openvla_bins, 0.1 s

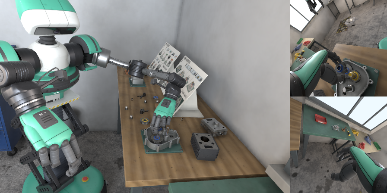R -197 152 455, -10 89 44, 85 30 -43, 58, tips 15 10 125, 24 83 125, 6 84 126, -10 40 66, -22 39 59. L 58 136 849, -9 90 43, 48 -34 81, 40, tips 15 -19 124, 24 -73 125, 6 -74 125, -11 -42 56, -22 -42 51. Base. Camera 574, 10 -90 -43

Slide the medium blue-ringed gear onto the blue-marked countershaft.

128 128 128 128 128 128 155 128 128 128 128 128 128 128 128 128 128 128 128 128 128 128 128 134 131 128 128 128 67 128 128 128 128 128 128 128 128 128 128 128 128 128 128 128 128 128 128
